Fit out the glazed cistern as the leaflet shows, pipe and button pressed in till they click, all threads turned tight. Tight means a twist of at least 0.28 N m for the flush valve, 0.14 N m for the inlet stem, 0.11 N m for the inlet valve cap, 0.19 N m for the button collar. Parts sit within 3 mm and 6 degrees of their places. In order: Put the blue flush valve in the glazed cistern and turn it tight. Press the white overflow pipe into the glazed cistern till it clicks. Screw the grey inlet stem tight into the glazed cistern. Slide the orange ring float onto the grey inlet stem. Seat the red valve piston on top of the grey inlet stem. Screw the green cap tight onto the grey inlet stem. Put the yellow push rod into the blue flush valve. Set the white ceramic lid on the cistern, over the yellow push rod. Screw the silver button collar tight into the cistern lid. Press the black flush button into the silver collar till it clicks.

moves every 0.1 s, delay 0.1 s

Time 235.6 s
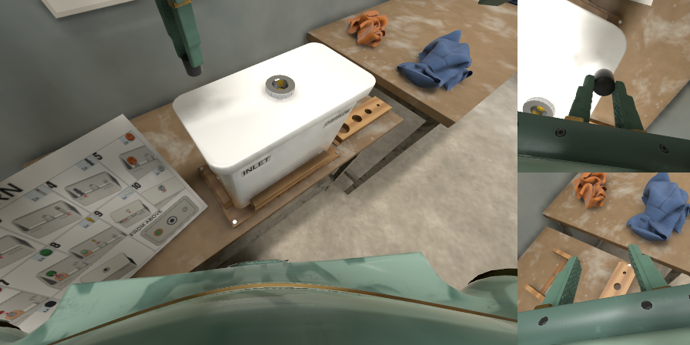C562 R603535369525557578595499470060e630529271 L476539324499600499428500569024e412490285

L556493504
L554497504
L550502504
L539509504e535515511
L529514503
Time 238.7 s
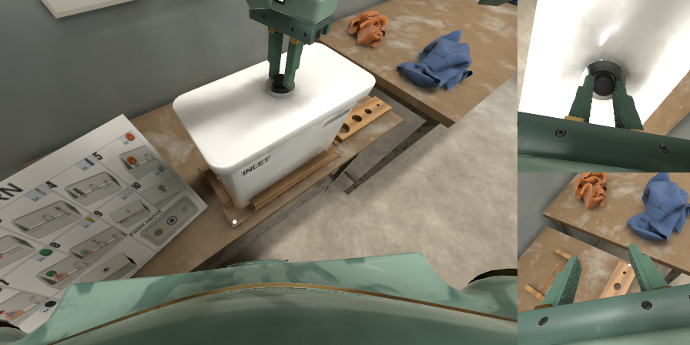C562 R603535369525557578595499470060e629529271 L511551326500600500428500569024e445498296

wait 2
L500502500
L500504500
L500507500
L500509500
L499510500
L499511500
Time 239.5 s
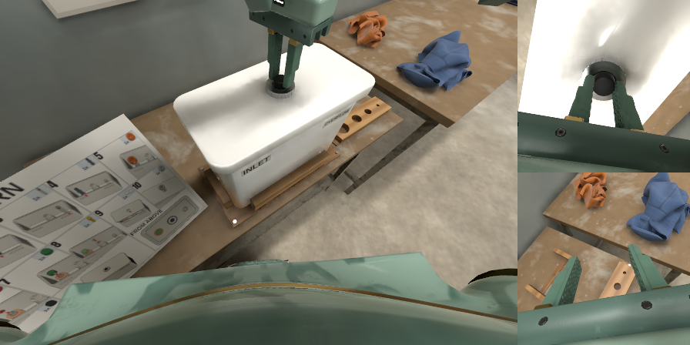C562 R603535369525557578595499470060e630530271 L511551326500600500428500569024e445498296

hold
L499512500
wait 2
L499508500
L499505500
L499503500
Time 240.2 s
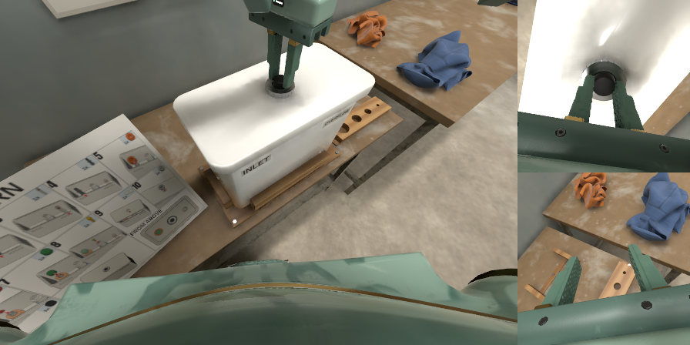C562 R603535369525557578595499470060e629529271 L511551326500600500428500569024e445498296

L499501500
L499500500
L499499500
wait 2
L499498500500500500519
hold
L500498499
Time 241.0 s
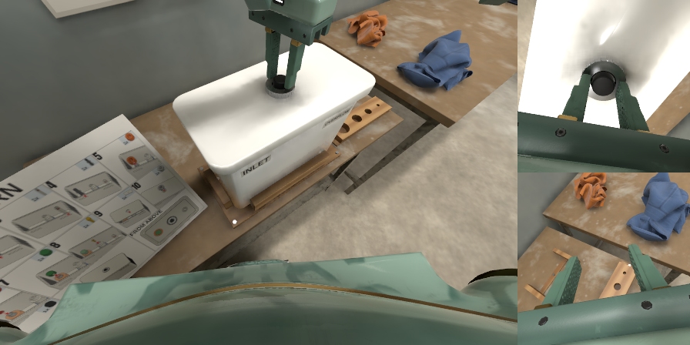C562 R603535369525557578595499470060e629529271 L511551326500600500428500569043e445498296

hold
hold
hold
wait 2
L500494499
L499488500
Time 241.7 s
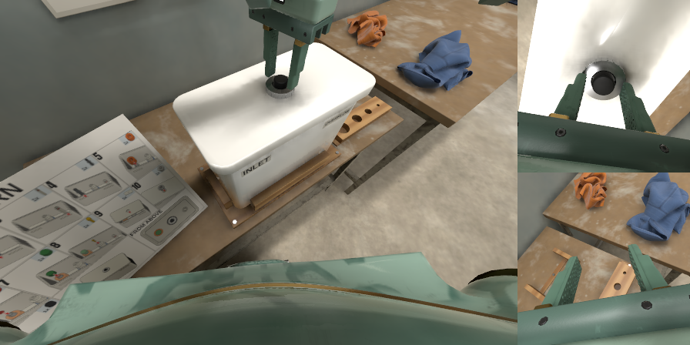C562 R603535369525557578595499470060e630529271 L511551326500600500428500569043e445497295

L496484500501501501500
L491484501502503501517
L479486504504508502500
L467490506506512504500
L456493509508514506500
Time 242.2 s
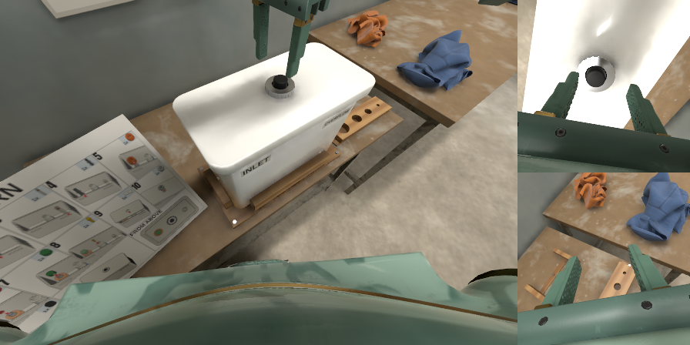C562 R603535369525557578595499470060e629529271 L506544327498600503432497573060e442494294

L449494510508515507500
L445494510508516507500
L444495510507516508500
L443496511507516509500
L444497511507515509500
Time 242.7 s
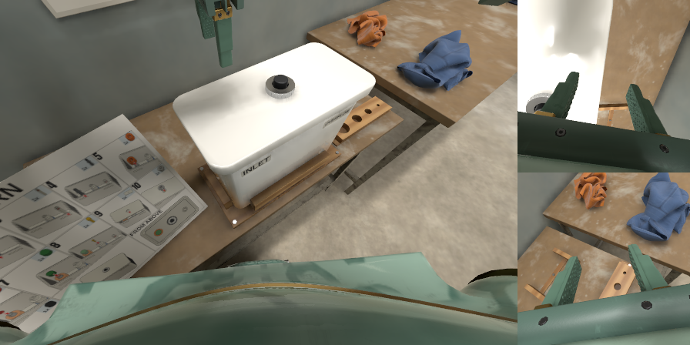C562 R603535369525557578595499470060e630529271 L480540333490598519456478587060e420494291

L444497510507515510500
L443497510506515511500
L444497510506514511500
L444498511506514511500
L444497511506514511500
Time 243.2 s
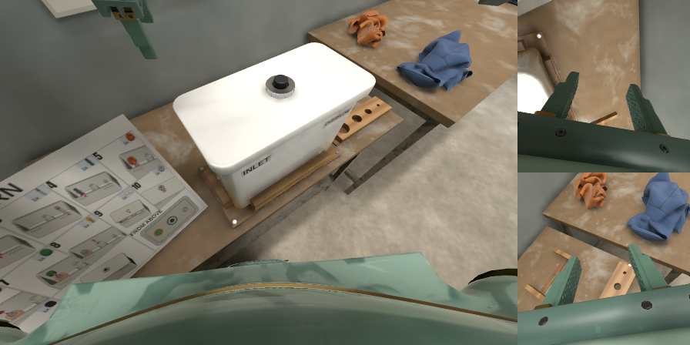C562 R603535369525557578595499470060e630529271 L450539339481592535487462592060e398502284

L445497510505513512500
Re500501500 L444497510505513513500e471527482
L444497510505513513500
L444498510505513513500
L444497510504513514500
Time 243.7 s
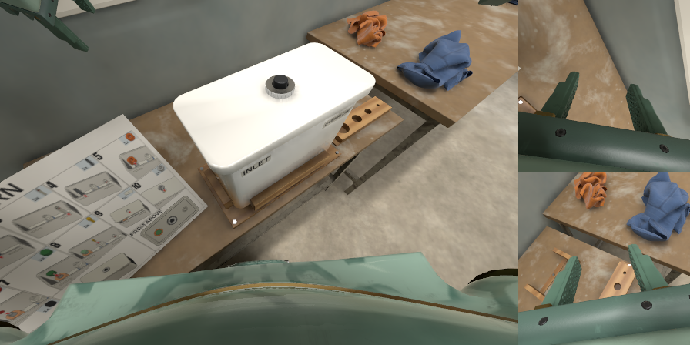C562 R603535369525557578595499470060e630530271 L420538345474583550520454587060e381515274

L444497510504512515500
L444496510504512515500
L446496510504512515500
L448496509504511515500
L455497508504510516500
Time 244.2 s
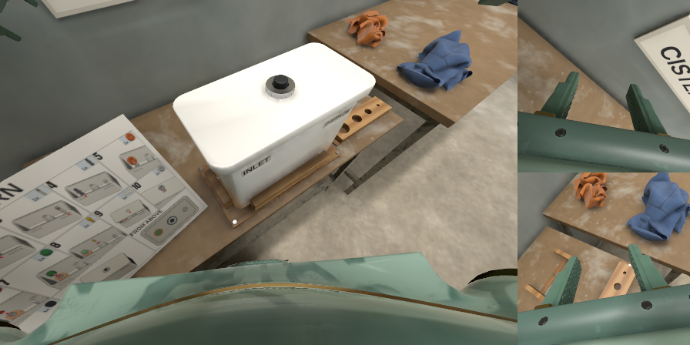C562 R603535369525557578595499470060e630530271 L390536351467571563551458575060e371526262

L463497507504510516500
L474497505503508513500
L483497503502506509500
L492498502501503505500
hold
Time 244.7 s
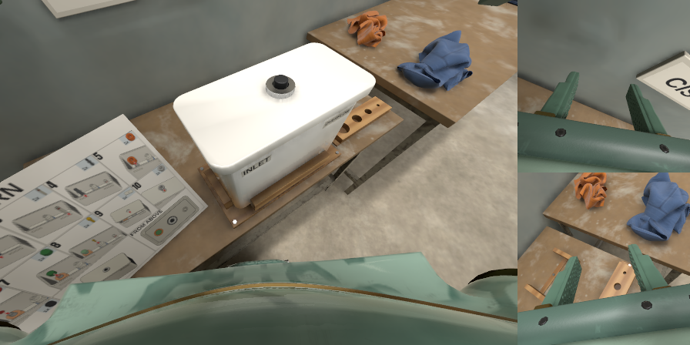C562 R603535369525557578595499470060e630530271 L372535355462558572571469563060e367531253

hold
hold
hold
hold
hold
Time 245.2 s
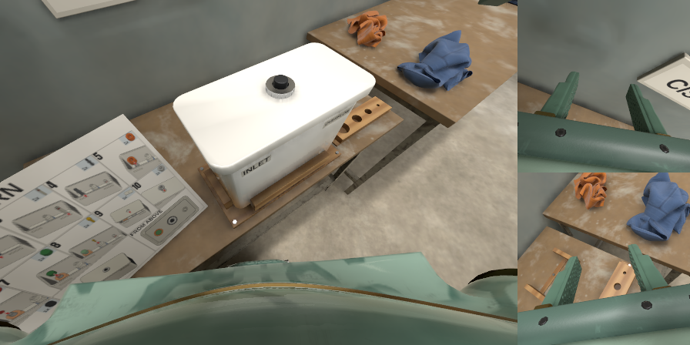C562 R603535369525557578595499470060e630530271 L371535355461557572572470563060e367531253

hold
hold
hold
hold
hold
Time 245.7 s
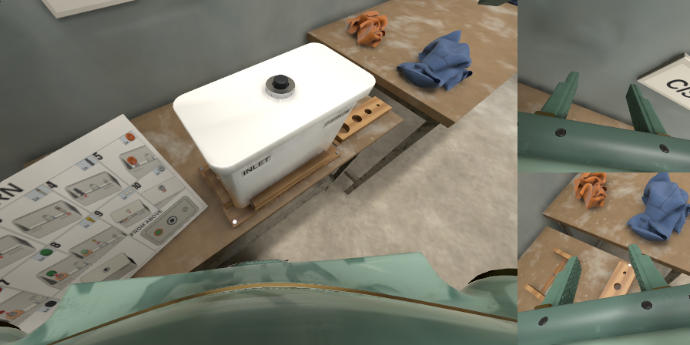C562 R603535369525557578595499470060e630530271 L371535355461557572572470563060e367531253

done
